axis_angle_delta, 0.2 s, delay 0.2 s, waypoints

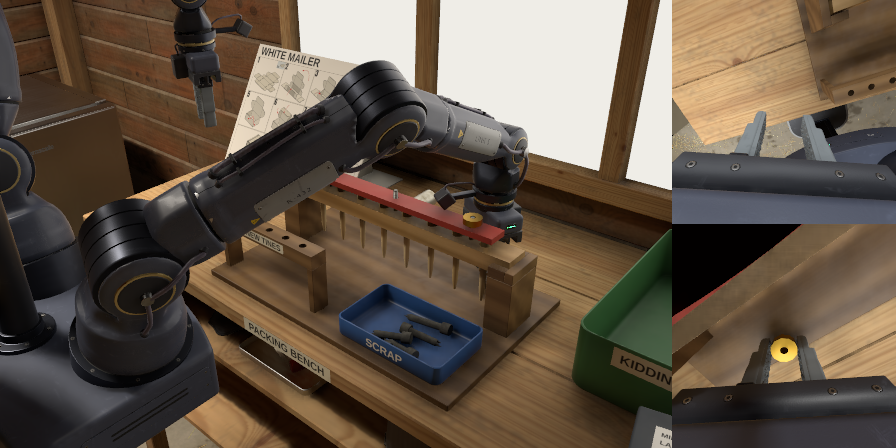R 611 -360 876, 0 0 -100, 47 88 0, 29. L 406 115 1101, 0 0 -100, -40 -92 0, 40. Base. Camera -239 -841 1492, 62 62 -48, 69 -72 -4

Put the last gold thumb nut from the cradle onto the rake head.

right position: -1.3 2.0 8.5; rotation: -0.55 0.15 -0.82 0.7; gripper: 1.9
left position: 0.0 0.0 0.0; rotation: 0.19 0.20 -0.96 0.3
base: 0.0 0.0 0.0
